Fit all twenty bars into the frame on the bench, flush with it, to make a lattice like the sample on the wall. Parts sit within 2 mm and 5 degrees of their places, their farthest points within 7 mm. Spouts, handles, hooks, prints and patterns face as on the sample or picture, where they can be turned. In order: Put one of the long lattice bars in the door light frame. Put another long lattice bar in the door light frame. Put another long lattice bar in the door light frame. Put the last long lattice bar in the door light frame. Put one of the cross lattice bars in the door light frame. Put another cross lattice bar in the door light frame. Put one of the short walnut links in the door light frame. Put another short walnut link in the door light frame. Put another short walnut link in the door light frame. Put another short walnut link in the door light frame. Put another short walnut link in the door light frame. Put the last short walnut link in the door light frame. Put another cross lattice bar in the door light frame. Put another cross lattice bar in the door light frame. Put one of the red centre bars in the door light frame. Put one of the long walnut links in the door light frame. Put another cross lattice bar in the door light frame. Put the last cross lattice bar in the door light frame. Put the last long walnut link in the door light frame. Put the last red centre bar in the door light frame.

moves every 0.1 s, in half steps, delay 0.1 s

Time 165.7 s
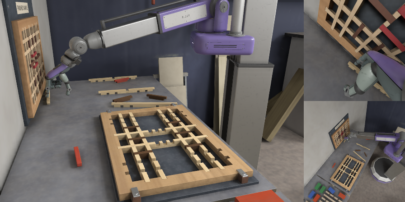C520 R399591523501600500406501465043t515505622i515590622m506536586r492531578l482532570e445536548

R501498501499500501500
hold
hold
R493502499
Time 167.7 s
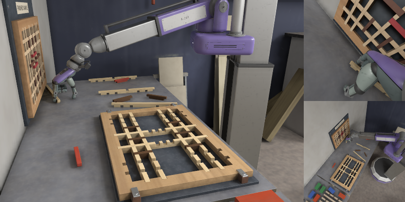C520 R405598529499600500417500445043t515505622i515590622m506536586r492531578l482532570e448541557

R540498539499476499500
R531498534500480500500
R524496527500484500500
R513488515
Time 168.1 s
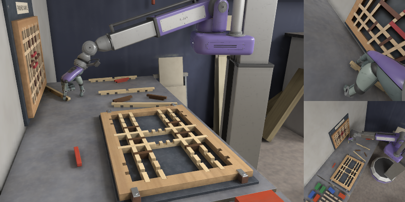C520 R412598536499600500426499432043t515505622i515590622m506536586r492531578l482532570e453541566

R503480506
R499464499
R499452499
R503450503
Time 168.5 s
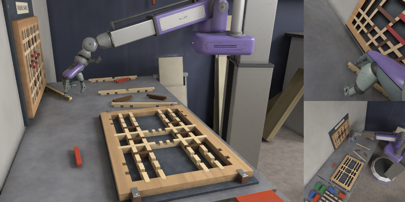C520 R413593537500600500428500431043t515505622i515590622m506536586r492531578l482532570e453538568

R504456504
R504474504
hold
hold
